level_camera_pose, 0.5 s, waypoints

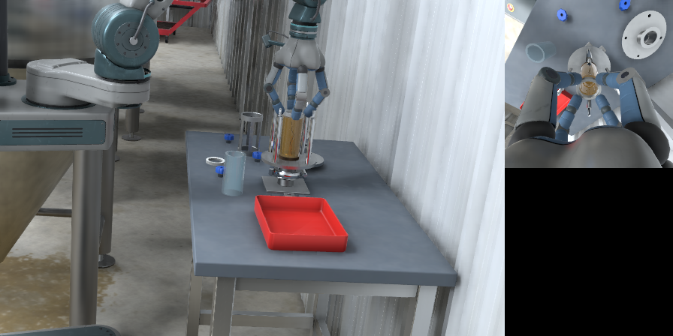R 132 392 1647, 0 100 0, 99 0 10, 42, tips 0 -30 157, 29 0 158, 0 31 157, -32 0 157. Camera 577, 3 31 95, 100 -10 0
R533598662500600500599500510042t500500500i500500500m500500500r500500500

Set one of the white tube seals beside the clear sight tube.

R529585659500600500600500510027t500505498i491500497m500492497r509500497
